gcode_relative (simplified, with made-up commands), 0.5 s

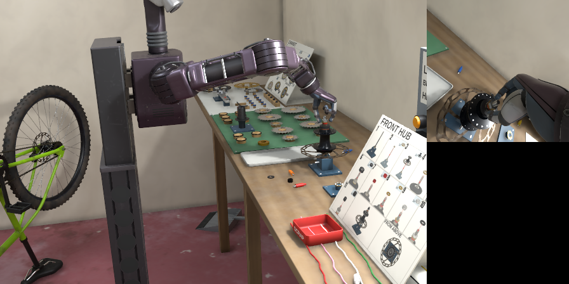R 566 -87 178, 0 0 -100, 100 -3 0, 15, tips 13 21 105, 13 59 105, 6 37 62, -8 34 56, -18 33 50. Base. Camera -22 -1746 673, 12 94 -30, 99 -15 -6

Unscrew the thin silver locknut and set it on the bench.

G91 G1 X-0.4 Y1.0 Z-0.3 A-0.4 B-0.2 C-34.0 S7.2
M100 (thumb) -0.1 5.6 0.5
M100 (index) 0.1 -4.4 0.3
